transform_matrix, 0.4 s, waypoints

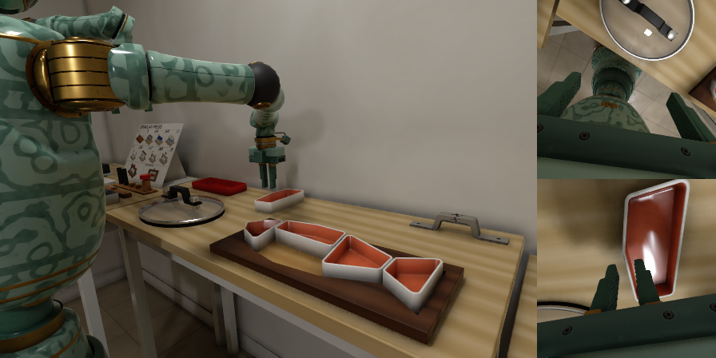R 572 -317 68, 0 0 -100, -25 -97 0, 22. L 348 -18 331, 0 0 -100, 0 -100 0, 110. Base. Camera -314 -704 309, 89 39 -23, 39 -92 -7
right matrix: 0.968 -0.250 0.000 0.572 -0.250 -0.968 -0.004 -0.317 0.001 0.004 -1.000 0.068; gripper: 0.022
left matrix: 1.000 0.000 -0.001 0.348 0.000 -1.000 0.001 -0.018 -0.001 -0.001 -1.000 0.331; gripper: 0.110
base: 0.000 0.000 0.000

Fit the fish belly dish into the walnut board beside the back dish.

right matrix: 0.968 -0.252 0.000 0.573 -0.252 -0.968 -0.004 -0.318 0.001 0.004 -1.000 0.031
left matrix: 1.000 0.000 -0.001 0.348 0.000 -1.000 0.000 -0.018 -0.001 0.000 -1.000 0.331
